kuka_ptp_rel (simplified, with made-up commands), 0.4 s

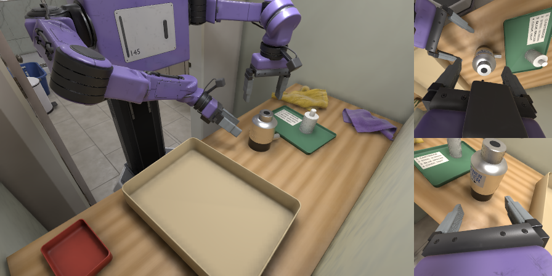R joints 91 12 60 117 -11 79 62, 444 98 59, 73 42 -53, 64 -69 34, 94. L joints 88 44 100 104 -46 -123 -108, 489 153 177, -1 0 -100, 51 86 -1, 94. Torso joints 660. Camera 798 -373 511, -54 52 -66, 68 73 2

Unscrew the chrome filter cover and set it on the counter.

R: PTP_REL {A1 -10.23, A2 -0.15, A3 1.61, A4 -7.27, A5 -15.15, A6 0.38, A7 17.03}
L: PTP_REL {A1 -6.56, A2 -4.48, A3 5.96, A4 -5.41, A5 -3.70, A6 -4.45, A7 -28.48}
